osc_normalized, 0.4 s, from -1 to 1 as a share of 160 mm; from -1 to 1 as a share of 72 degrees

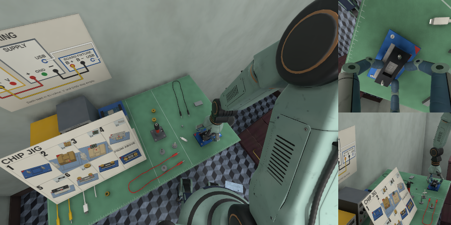R 328 48 28, -1 0 -100, 83 56 0, 47, tips 0 -34 136, 26 16 133, -26 16 133. Base. Camera 38 219 710, 49 7 -87, 13 -99 0

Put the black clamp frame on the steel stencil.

[0.000, 0.000, 0.000, 0.000, 0.000, 0.000, 0.06, 0.000, -0.015, 0.004, 0.020, 0.011, 0.025, -0.028, 0.008, 0.030, 0.000, 0.000, 0.000]
